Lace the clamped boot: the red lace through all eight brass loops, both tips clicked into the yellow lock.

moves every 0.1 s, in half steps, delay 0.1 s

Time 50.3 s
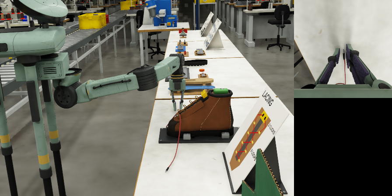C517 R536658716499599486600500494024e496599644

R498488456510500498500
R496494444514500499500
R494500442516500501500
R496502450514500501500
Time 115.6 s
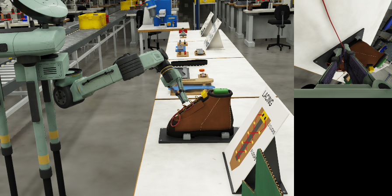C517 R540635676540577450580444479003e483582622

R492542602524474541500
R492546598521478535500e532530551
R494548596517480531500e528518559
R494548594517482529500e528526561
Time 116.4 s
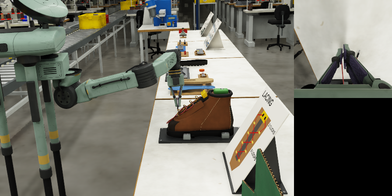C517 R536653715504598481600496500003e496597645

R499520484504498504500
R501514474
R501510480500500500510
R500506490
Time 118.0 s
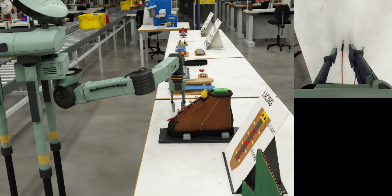C517 R536656705500600491600500503034e493601630

R499500462512500500500
R501502482
R500502494
hold
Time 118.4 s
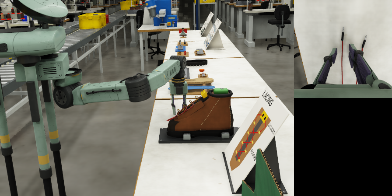C517 R536656696500600500600500503034e489604620

hold
hold
R498502510500500500482
R497506518500502500500
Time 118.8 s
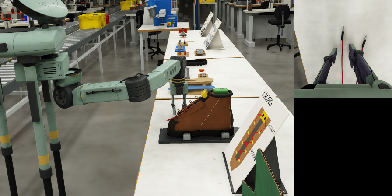C517 R536656696500600500600500503034e489604620

R497512518
R497516514
R498514508
R500510504
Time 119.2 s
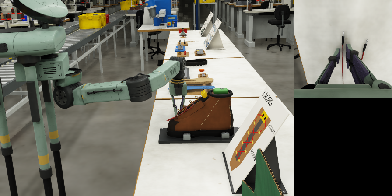C517 R535658699500600500600500502016e490605622

hold
R500502500
R500502500500500500484
hold
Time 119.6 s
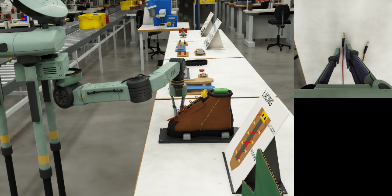C517 R535660700500600500600500502016e490605622

hold
hold
hold
hold
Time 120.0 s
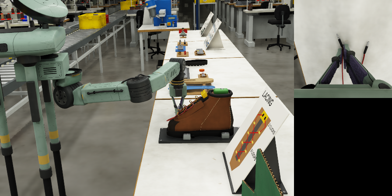C517 R535660700500600500600500502003e490605622

hold
hold
hold
hold
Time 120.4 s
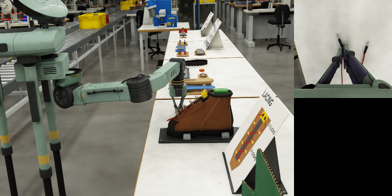C517 R535660700500600500600500502002e490605622

hold
R500486498500506500500
R498466494500518500500
R499440486500540498500
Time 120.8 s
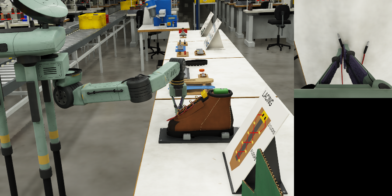C517 R535658700500600500600500499002e490603622

R497422478500562498500
R495418470502576498500
R493422464504584496500
R494432460504586494500
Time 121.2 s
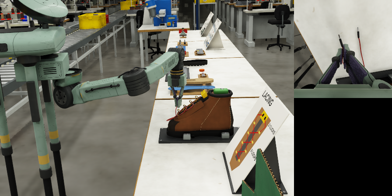C517 R535644695502600500592499461002e487596619

R494436456504588492500e463458467
R492444450506588492500
R490448446508588490500
R490454442512586488500
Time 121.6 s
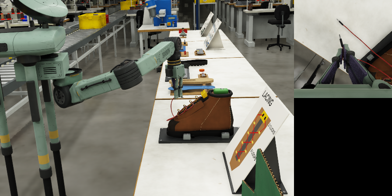C517 R533631686508600502551497414002e479587612

R490456440515586487500e446486450
R490462436517586485500e448506446
R491468434521586485500e442504446
R491472434525586483500e430496445
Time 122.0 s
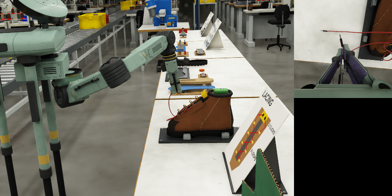C517 R532621673519598504491506401002e467583601

R491476434527584483500e434512445
R491482434531582481500e438534446
R492486436533578479500e434536447
R493490434537578479500
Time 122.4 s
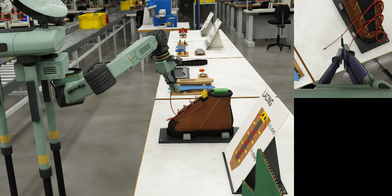C517 R530616660535593507439528426002e454586589

R490492436541572480500
R491498434539562479500
R493504434533550483500e415524467
R500514444520532489500
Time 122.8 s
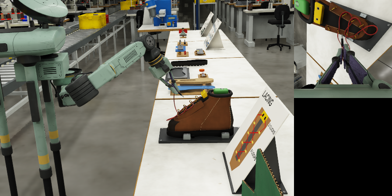C517 R528615646552585509418553476002e437593579

R506520460508514496500
R511522480
R510516492500500500500
R506508498
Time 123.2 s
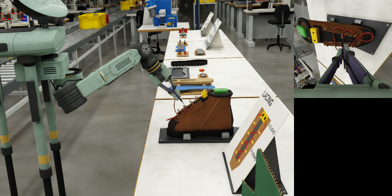C517 R529618637557581509419558494002e429597575

R502504500
R502502500
hold
hold
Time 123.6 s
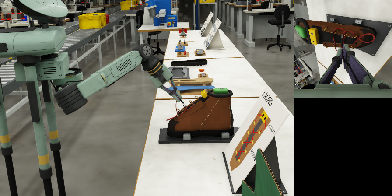C517 R530619637558581509419558494002e429597575

hold
hold
hold
hold
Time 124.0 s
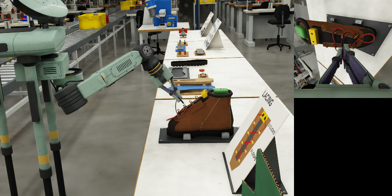C517 R530619637558581509419558494002e429597575

hold
R498500500494492500500
R498502500486480501500
R498504498478470503500
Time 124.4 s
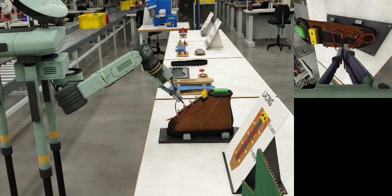C517 R530619637558581509419558491002e429597575

R500506498476466503500
R502506498478468503500
R502506500484476501500
R502504500490486502500
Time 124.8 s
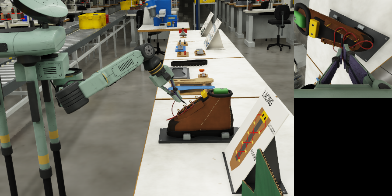C517 R530620636554584509423553464002e431597576

R500504500494492500500
hold
R500500500500500500500
hold
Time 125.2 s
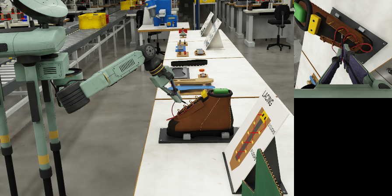C517 R530621636553584508426551456002e432597576

hold
hold
R502502502496504498500
R504506502490506496500
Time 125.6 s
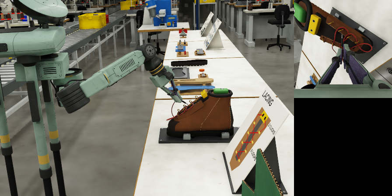C517 R530621636553584508426551456002e432597576

R506506502492504496500
R506506498496502498500
R510508494494504496500
R514510495488508492500
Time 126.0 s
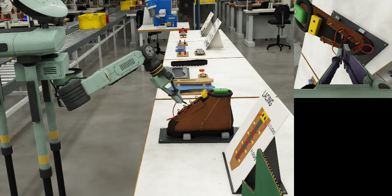C517 R531622636555583503426551456002e432595577

R514508497484510491500
R510504498486510493500
R506498496492506496500
R504496494
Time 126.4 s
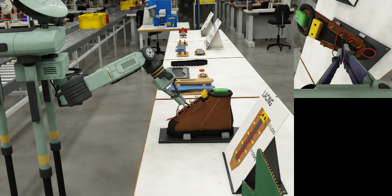C517 R534624636560580492426551456002e434591578

R504500492506496502500
R506504494514494507500
R508504494524498507500
R510500494530504505500
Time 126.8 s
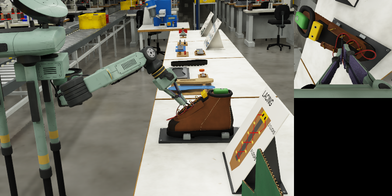C517 R535624634559581495426551457002e434593578

R508498492528508503500
R506498494524512501500
R506498496520512499500
R506498496520512499500
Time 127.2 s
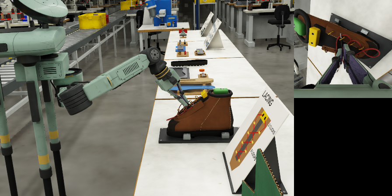C517 R537624633556582508422556471002e434599576

R506498494518516497500
R506500494518520497500
R506498494518522497500
R508500492518524497500
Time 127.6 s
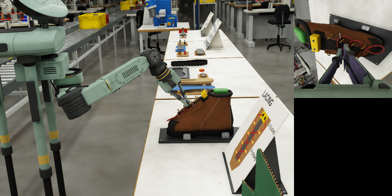C517 R538623632559580513421560488002e432603575

R506500492512524496500
R506500494506526496500
R504498496502526496500
R504498494502526498500
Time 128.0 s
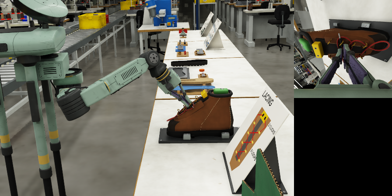C517 R540623631562578510422562508002e431603575

R504500494502518498500
R502500494504512500500
R500502496
hold
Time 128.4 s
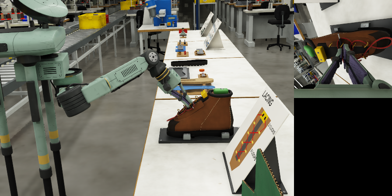C517 R541623630564577502425562521002e432600575

hold
R500500498
hold
hold
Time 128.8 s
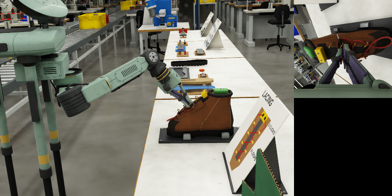C517 R540623630564577502425562521002e432600575

R500500498500500500510
hold
hold
hold
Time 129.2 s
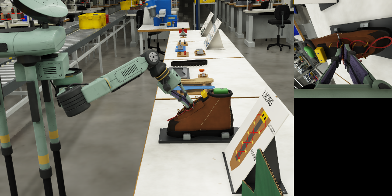C517 R540623630564577502425562521008e432600575

R498496498
R494492498
R490486500496494502500
R486482501490484504500
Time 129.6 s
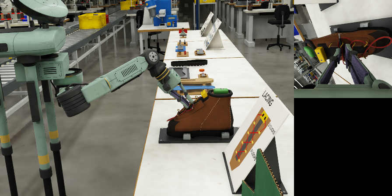C517 R540623630564577502425562521012e432600575

R486482501488476508500
R488488504488476508500
R492494504490482506500
R496496502492488504500
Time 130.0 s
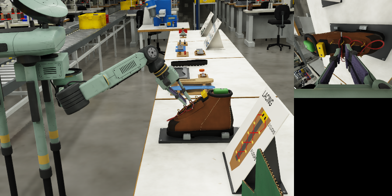C517 R537620630560580505420560506012e431598575

R500498500496494502500
R500500502
hold
hold
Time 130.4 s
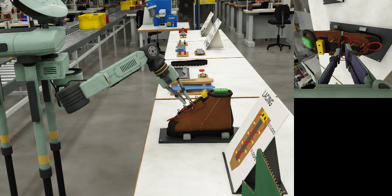C517 R537619630559581505419559499012e432597576

hold
R502502490504496502512
R505502478510490504500
R508502460516484507500
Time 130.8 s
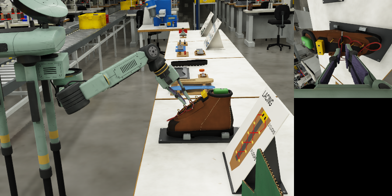C517 R537619629558581508419558498015e432598576

R510502450520478509500
R512504444524474509500
R512504448524474509500
R512508456524474509500
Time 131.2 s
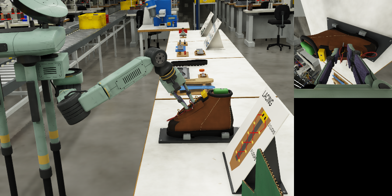C517 R539620619549582529416553493024e431607574

R511512470524474509500
R511514486518480507500
R508510500512488504500
R504506504508494502500
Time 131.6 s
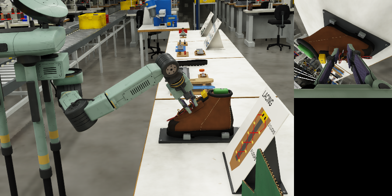C517 R542622614538578549414550486024e438615575

R502504502504496502500
hold
hold
hold
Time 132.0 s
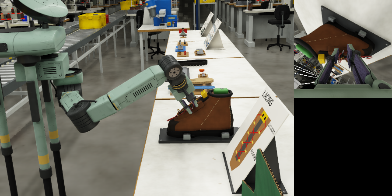C517 R542623614536578551414549486024e439615576

R502504502500500500489
R502510506
R504512508
R504510506
R504508506
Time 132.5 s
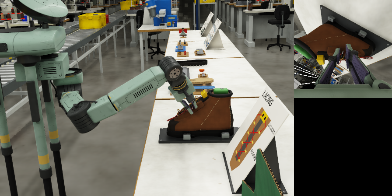C517 R542624615536578551414549486013e439616576

R504508506
hold
R502504502
R500502500500500500487
